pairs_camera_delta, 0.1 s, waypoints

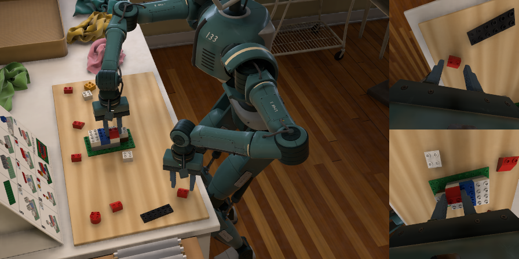R -270 5 1754, -2 75 66, -95 19 -24, 31. L -36 167 1598, -2 76 65, -98 -15 13, 46. Base. Camera 2035, 3 -75 -66

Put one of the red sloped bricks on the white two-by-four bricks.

R: position x=-1 y=+1 z=+0 rotation rx=+0.2 ry=-0.6 rz=-0.6 grip=-13 | L: position x=+0 y=+19 z=+21 rotation rx=-0.1 ry=+1.7 rz=+1.4 | base forward=+1 left=+0 turn_left=+0.0
